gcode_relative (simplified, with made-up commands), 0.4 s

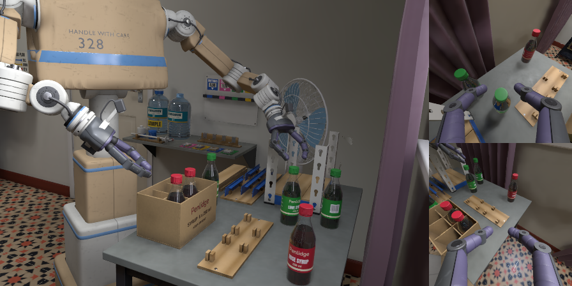R 543 -79 242, 33 71 -62, 91 -42 -1, 26, tips 0 -22 146, 0 21 146. L 525 403 215, 75 -14 -64, -18 -98 1, 48, tips 0 33 146, 0 -32 146. Base. Camera 1225 -375 471, -80 56 -22, 56 83 5

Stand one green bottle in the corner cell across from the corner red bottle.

T1 G91 G1 X0.0 Y0.0 Z0.0 A0.0 B0.0 C0.0 S26.5
T2 G91 G1 X-0.4 Y-1.0 Z0.1 A0.0 B0.0 C0.0 S47.9
